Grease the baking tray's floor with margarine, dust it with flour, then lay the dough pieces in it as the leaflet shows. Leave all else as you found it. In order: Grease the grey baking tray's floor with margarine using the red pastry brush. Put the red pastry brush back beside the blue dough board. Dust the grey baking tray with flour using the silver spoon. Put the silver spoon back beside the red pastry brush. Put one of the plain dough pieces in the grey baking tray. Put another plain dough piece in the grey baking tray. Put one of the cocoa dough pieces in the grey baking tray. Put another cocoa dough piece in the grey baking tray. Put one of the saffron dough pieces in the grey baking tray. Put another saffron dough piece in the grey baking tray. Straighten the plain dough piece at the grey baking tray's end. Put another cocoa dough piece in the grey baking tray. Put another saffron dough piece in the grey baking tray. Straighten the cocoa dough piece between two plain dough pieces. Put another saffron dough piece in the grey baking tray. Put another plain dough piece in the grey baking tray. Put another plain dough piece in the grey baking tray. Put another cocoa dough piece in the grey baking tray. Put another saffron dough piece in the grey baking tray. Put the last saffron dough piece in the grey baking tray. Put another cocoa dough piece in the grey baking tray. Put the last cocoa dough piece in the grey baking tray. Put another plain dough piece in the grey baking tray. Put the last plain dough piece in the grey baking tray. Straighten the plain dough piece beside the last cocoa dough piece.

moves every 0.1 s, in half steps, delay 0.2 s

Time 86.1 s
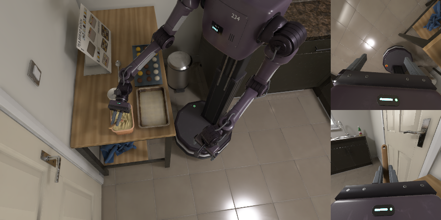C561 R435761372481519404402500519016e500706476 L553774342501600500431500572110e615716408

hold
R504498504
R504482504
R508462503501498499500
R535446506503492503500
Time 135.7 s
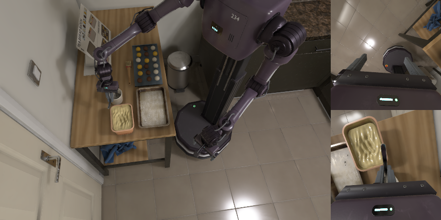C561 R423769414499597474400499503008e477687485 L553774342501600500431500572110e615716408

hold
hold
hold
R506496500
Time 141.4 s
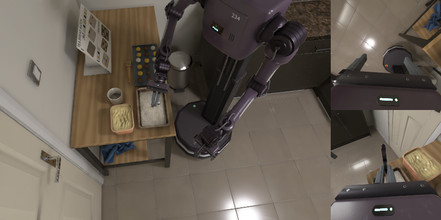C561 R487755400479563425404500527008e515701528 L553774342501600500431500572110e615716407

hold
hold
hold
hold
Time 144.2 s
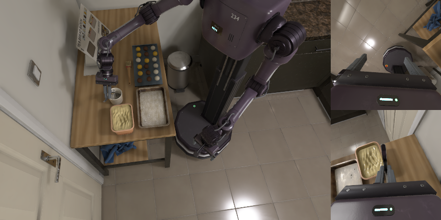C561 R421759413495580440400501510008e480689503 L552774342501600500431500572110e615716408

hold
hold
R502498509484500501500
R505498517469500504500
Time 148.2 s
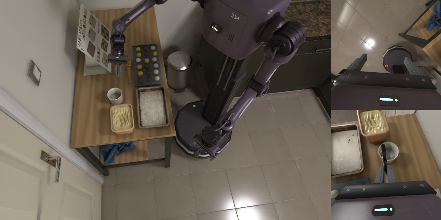C561 R429769460491582443401489500008e494681535 L553774342501600500431500572110e615716407

R492544566538494498500
R485536562538494498500
R481528554539492495500
R480526550537492494500
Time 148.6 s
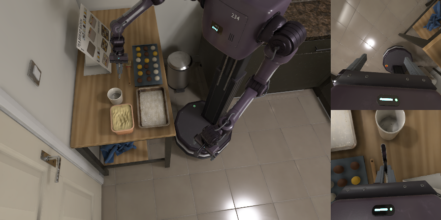C561 R427781476493595468401491492008e490680532 L553774342501600500431500572110e615716407

R479540546534492493500
R482556540530494495500
R492554521517496498500
R500544506507498502500
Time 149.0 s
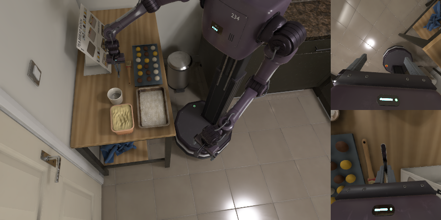C561 R422790487500600494401499485008e483683519 L553774342501600500431500572110e615716407

R503532500
R504520499
R504514499
R504512499
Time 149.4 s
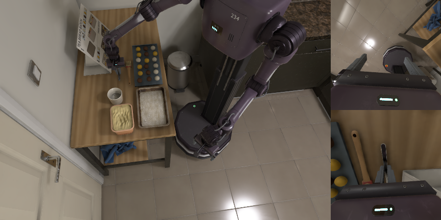C561 R421799489500600500401500483008e480687507 L553774342501600500431500572110e615716408

R503506500
hold
R504498499
hold
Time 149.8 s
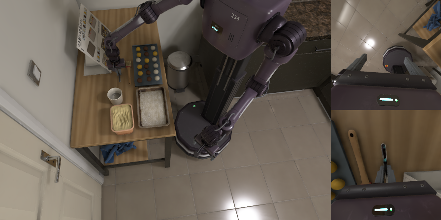C561 R421802489500600500401500484008e480688504 L553774342501600500431500572110e615716408

R504498499500500500527
hold
hold
hold
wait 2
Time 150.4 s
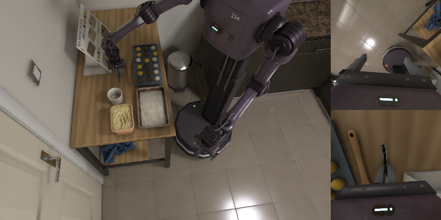C561 R421802489500600501401500484008e480688503 L553774342501600500431500572110e615716408

hold
hold
R503490500
R503462500
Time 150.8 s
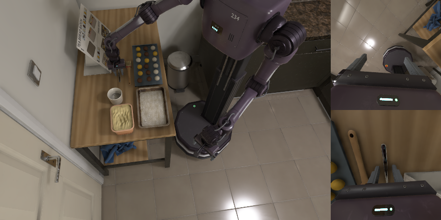C561 R421802489500600500401500484035e480688503 L553774342501600500431500572110e615716408

R508436500499502499500
R533440498496512496500
R559458490493524493509
R576482486493530493500
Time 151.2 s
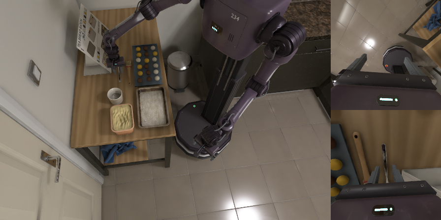C561 R421795489500600500401500484035e481686511 L553774342501600500431500572110e615716408

R584498483492532494500
R592502482493534495500
R596498484497534497500
R597494485500534500500
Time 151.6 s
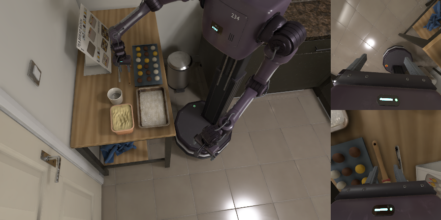C561 R436790486504600494400504505044e487684525 L553774342501600500431500572110e615716408

R600490486501536504500
R601486487503536503500e543490542
R600480488504534502500
R597476488506534500500
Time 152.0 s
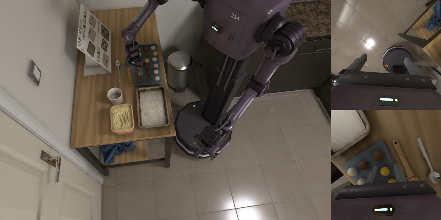C561 R457789482502600493405504532044e496681537 L553774342501600500431500572110e615716407

R594474488506534500500
R587492492507530499500
R574514496507524499500
R543514497504514499500
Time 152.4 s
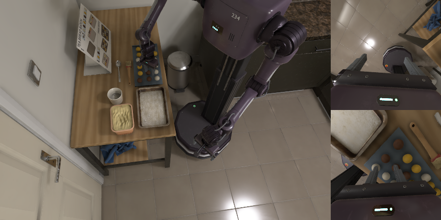C561 R478784480499600497417501556044e505679544 L553774342501600500431500572110e615716407

R514504498
hold
hold
hold
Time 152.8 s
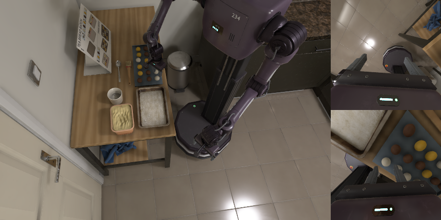C561 R488786479500600500424500565044e509682544 L553774342501600500431500572110e615716407

hold
R503498503
hold
hold
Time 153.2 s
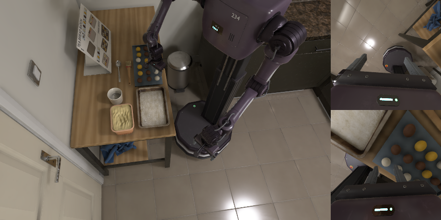C561 R488786479500600500424500565044e509682544 L553774342501600500431500572110e615716407

hold
R501538499
R501574499
R503562500
R503532500499500501500
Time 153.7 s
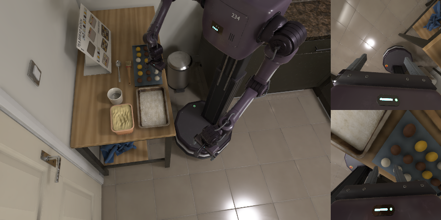C561 R488790479500600500424500565044e510684543 L553774342501600500431500572110e615716407

R503512500
R503502500
hold
R503498500500500500481
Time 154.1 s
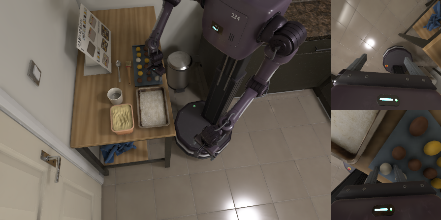C561 R488799479500600500424500565044e511688540 L553774342501600500431500572110e615716407

hold
hold
hold
hold
hold
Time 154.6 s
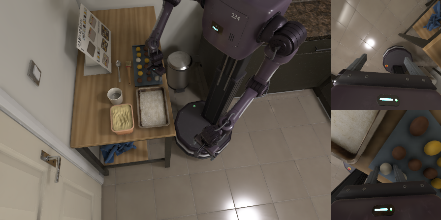C561 R488799479500600500424500565036e511688540 L553774342501600500431500572110e615716407

hold
hold
hold
R503464500500500500497
R503434495500500503500
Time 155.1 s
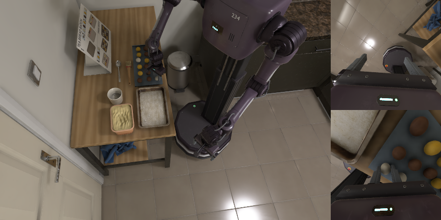C561 R488799479500600500424500565027e511688540 L553774342501600500431500572110e615716407

R504440475497494511500
R507460451493486522500
R508484437490484528500
R508500431491482529500
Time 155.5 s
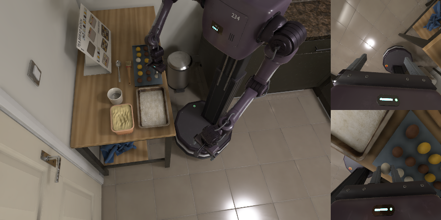C561 R488789477496600499423498564027e510684543 L553774342501600500431500572110e615716407

R504506421496478528500
R501506411499476525500
R494502403503474519500
R488498400511472512500
